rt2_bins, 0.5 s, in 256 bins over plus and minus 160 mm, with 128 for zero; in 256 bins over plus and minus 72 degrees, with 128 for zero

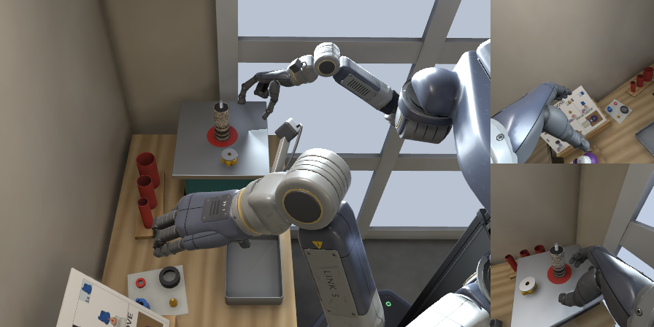R 433 -447 278, 45 38 -81, 72 -68 9, 66, tips 15 6 125, 24 87 126, 6 87 125, -10 40 66, -21 39 59. L 554 136 577, 9 -13 -99, -98 17 -11, 96, tips 15 12 123, 21 -106 124, 4 -106 125, -13 -107 122, -28 -104 102. Base. Camera 522 486 1163, -5 -64 -77, -100 6 1

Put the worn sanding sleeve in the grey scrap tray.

0 159 105 128 149 117 107 81 128 128 128 128 128 128 128 128 128 128 128 128 128 128 128 128 128 128 128 128 128 0 128 128 128 128 128 128 128 128 128 128 128 128 128 128 128 128 128 128
